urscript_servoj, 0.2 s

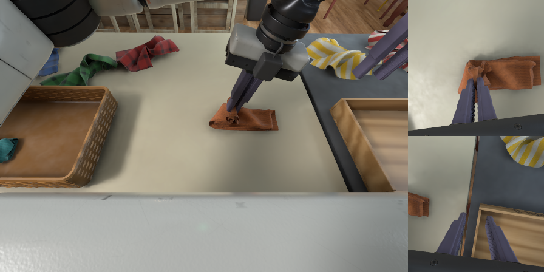R joints 124 65 -105 98 -70 102 -146, 427 -355 916, 0 7 -100, -1 -100 -7, 39. L joints 102 -11 -91 73 100 -104 78, 401 -74 835, 1 23 -97, -8 -97 -23, 6. Torso joints 192. Base. Head 0 60. Camera 137 0 1145, 50 0 -87, 0 -100 0
servoj([2.1673, 1.1421, -1.8293, 1.7155, -1.2262, 1.7810, -2.5423]) # right
rq_move(178) # right
servoj([1.7832, -0.1882, -1.5856, 1.2687, 1.7456, -1.8071, 1.3679]) # left
rq_move(243) # left
set_torso([0.192])
set_base([0.000, 0.000, 0.0000])
set_head([-0.0001, 1.0460])

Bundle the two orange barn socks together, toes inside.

servoj([1.7697, -0.2411, -1.6133, 1.2091, 1.7379, -1.8213, 1.4033]) # left
rq_move(244) # left
set_base([0.000, 0.000, 0.0002])
